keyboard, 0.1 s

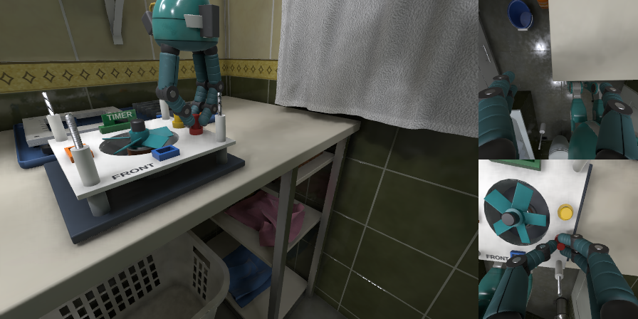R -68 81 318, -3 100 4, 55 -2 83, 1, tips 0 -9 145, 12 8 146, -12 9 146. L -394 -8 -41, 0 100 0, 76 0 65, 126, tips 0 75 145, 12 -74 147, -12 -74 147. Base. Head -40 26. Camera 896, 0 44 90, 100 0 0

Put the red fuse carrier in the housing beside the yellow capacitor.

R> f2 x1 index 0 1 0 middle 0 1 0
